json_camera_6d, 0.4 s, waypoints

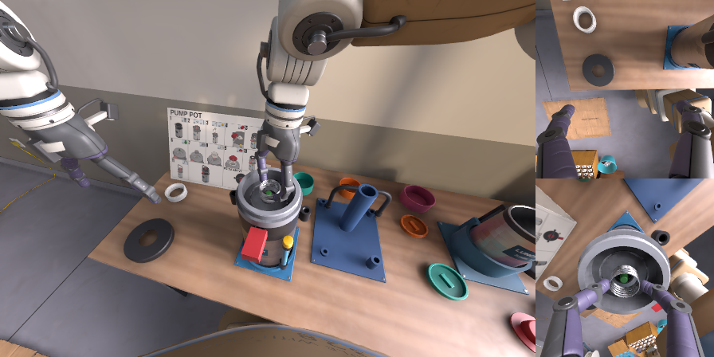R 5 16 382, -12 73 67, 50 63 -59, 41, tips 0 -29 146, 0 28 147. L -288 23 342, 0 69 73, 97 17 -16, 126, tips 0 82 142, 0 -81 143. Base. Camera 594, 0 -68 -73
{"right": {"position": [0.005, 0.016, 0.382], "rotation": [0.859, -0.261, 0.440, 0.497, 0.633, -0.593], "gripper": 0.041, "thumb": [0.000, -0.029, 0.146], "index": [0.000, 0.028, 0.147]}, "left": {"position": [-0.288, 0.023, 0.342], "rotation": [0.239, -0.706, 0.667, 0.971, 0.174, -0.165], "gripper": 0.126, "thumb": [0.000, 0.082, 0.142], "index": [0.000, -0.081, 0.143]}, "base": [0.000, 0.000, 0.000]}

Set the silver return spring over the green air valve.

{"right": {"position": [0.003, 0.022, 0.389], "rotation": [0.864, -0.265, 0.428, 0.496, 0.593, -0.634], "gripper": 0.026, "thumb": [0.000, -0.020, 0.144], "index": [0.000, 0.015, 0.143]}, "left": {"position": [-0.288, 0.023, 0.342], "rotation": [0.239, -0.706, 0.667, 0.971, 0.174, -0.164], "gripper": 0.126, "thumb": [0.000, 0.081, 0.142], "index": [0.000, -0.081, 0.143]}, "base": [0.000, 0.000, 0.000]}
